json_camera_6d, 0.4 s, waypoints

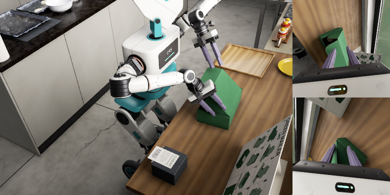R 343 61 1364, 66 60 46, -75 48 45, 49. L 355 -168 1456, 43 89 16, 61 -16 -78, 44. Base. Camera 1869, -8 -77 -63
{"right": {"position": [0.343, 0.061, 1.364], "rotation": [-0.053, 0.640, -0.766, -0.754, 0.478, 0.451], "gripper": 0.049}, "left": {"position": [0.355, -0.168, 1.456], "rotation": [0.667, -0.427, 0.610, 0.610, -0.157, -0.777], "gripper": 0.044}, "base": [0.000, 0.000, 0.000]}

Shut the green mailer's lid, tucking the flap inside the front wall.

{"right": {"position": [0.342, 0.070, 1.371], "rotation": [-0.053, 0.640, -0.766, -0.761, 0.471, 0.446], "gripper": 0.050}, "left": {"position": [0.335, -0.149, 1.426], "rotation": [0.569, -0.463, 0.680, 0.681, -0.197, -0.705], "gripper": 0.044}, "base": [0.000, 0.000, 0.000]}
